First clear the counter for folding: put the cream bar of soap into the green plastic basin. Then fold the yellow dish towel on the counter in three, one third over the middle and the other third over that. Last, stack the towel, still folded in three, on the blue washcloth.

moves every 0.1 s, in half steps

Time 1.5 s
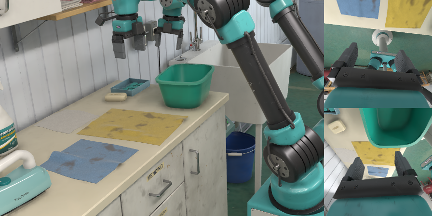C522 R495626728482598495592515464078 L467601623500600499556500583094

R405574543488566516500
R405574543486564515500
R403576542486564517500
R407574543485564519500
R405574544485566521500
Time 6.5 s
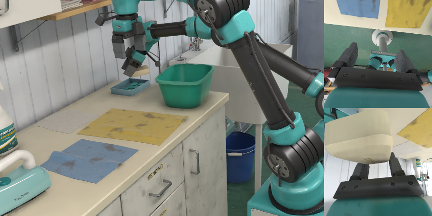C522 R452653749444583496526513404051 L467601623500600499556500583094

R593442475502452490500
R605464474499450489500
R611484474497450489500
R616496473493450488500
R621504470490450489500
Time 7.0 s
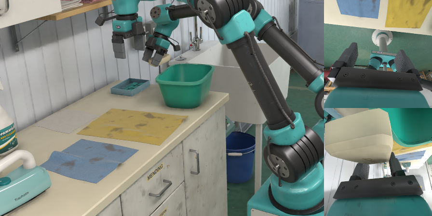C522 R480644742459587472567508426051 L467601623500600499556500583094

R618510471489452495500
R614512472486454497500
R600526477488460499500
R580542483490468500500
R552562488492480498500
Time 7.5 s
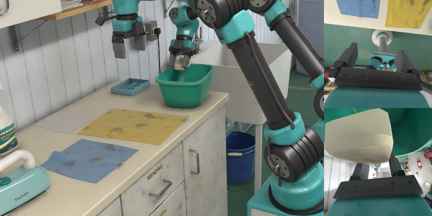C522 R508650735475583450590501457051 L467601623500600499556500583094

R529580493496488499500
R511592497498494500500
R504592501
R500584502
R500568500
